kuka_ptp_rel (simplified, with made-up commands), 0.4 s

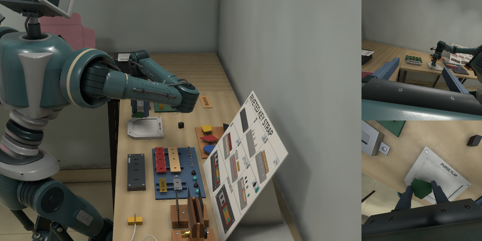R joints 67 31 -73 109 -107 101 73, 405 -96 53, -1 0 -100, 1 -100 0, 48. L joints -20 39 60 117 131 -85 132, 307 377 263, 55 -83 -7, -83 -56 3, 110. Torso joints 320. Base. Camera -1019 -1356 882, 73 55 -41, 60 -80 1

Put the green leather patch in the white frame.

R: PTP_REL {A1 -0.41, A2 0.09, A3 0.04, A4 -0.01, A5 -0.29, A6 -0.44, A7 0.26}
R: GRIP(43.3)
